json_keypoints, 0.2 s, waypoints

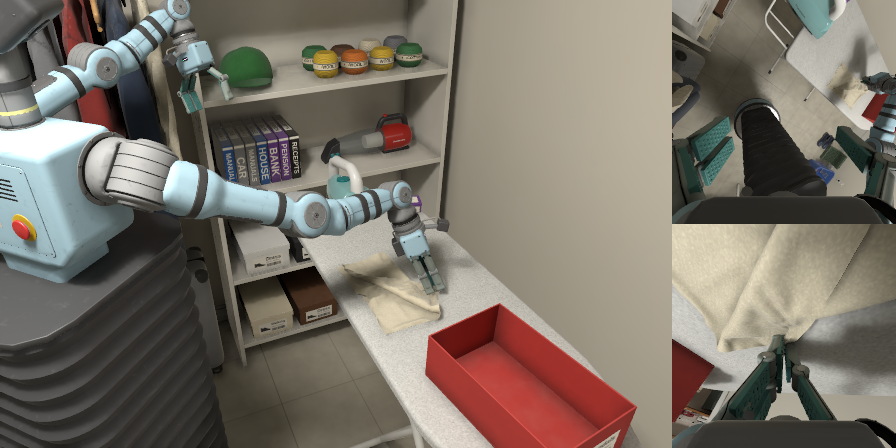R 445 -583 903, -2 -44 -90, 92 34 -19, 2. L 520 18 1235, -8 -34 -94, -12 -93 35, 120. Camera -481 -766 1624, 78 36 -52, 40 -92 -3
{"right": {"points": [448.1, -530.1, 1010.4, 435.5, -586.5, 904.6, 455.5, -579.2, 900.6]}, "left": {"points": [529.7, 59.3, 1347.7, 511.3, -47.0, 1260.2, 528.3, 82.9, 1210.8]}}

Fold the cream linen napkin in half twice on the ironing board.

{"right": {"points": [444.3, -530.6, 1022.5, 431.2, -585.8, 916.2, 450.1, -580.2, 912.9]}, "left": {"points": [529.9, 58.5, 1347.4, 511.5, -47.8, 1259.8, 528.6, 82.1, 1210.5]}}
